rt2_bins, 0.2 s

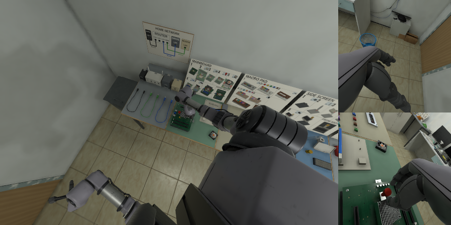R 251 -417 99, 3 2 -100, -88 47 -1, 29, tips 15 25 124, 22 68 125, 5 69 125, -11 40 66, -27 38 59. L 501 404 283, 75 17 -64, 52 -75 41, 96, tips 15 12 123, 26 -105 124, 5 -106 125, -16 -106 122, -40 -102 103. Base. Camera 193 -45 991, 21 -29 -93, -81 -59 0

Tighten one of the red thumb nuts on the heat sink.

0 125 128 127 126 132 132 183 128 125 129 128 129 128 128 128 128 128 127 129 128 128 128 128 128 128 128 128 128 0 128 128 128 128 128 128 128 128 128 128 128 128 128 128 128 128 128 128
